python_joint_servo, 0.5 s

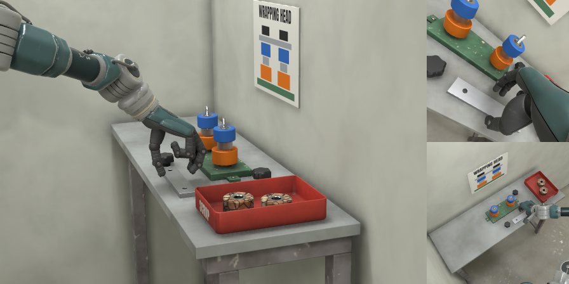R joints 60 102 -82 124 46 -47 66, 405 -427 33, 2 -1 -100, 93 -36 2, 46, tips 15 16 124, 24 77 125, 6 77 125, -10 40 66, -21 39 59. Torso joints 634. Base. Camera -349 -1557 455, 58 77 -26, 79 -61 -3
arm.servo_j([1.049, 1.782, -1.427, 2.170, 0.796, -0.813, 1.147])
arm.gripper.move(0.046)
arm.move_thumb(0.015, 0.016, 0.124)
arm.move_index(0.024, 0.077, 0.125)
arm.move_middle(0.006, 0.077, 0.125)
arm.move_ring(-0.010, 0.040, 0.066)
arm.move_little(-0.021, 0.039, 0.059)
torso.move(0.634)
base.move(0.000, 0.000, 0.000)

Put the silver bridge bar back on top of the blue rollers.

arm.servo_j([1.031, 1.759, -1.456, 2.154, 0.733, -0.799, 1.190])
arm.gripper.move(0.042)
arm.move_thumb(0.015, 0.019, 0.124)
arm.move_index(0.024, 0.074, 0.125)
arm.move_middle(0.006, 0.074, 0.125)
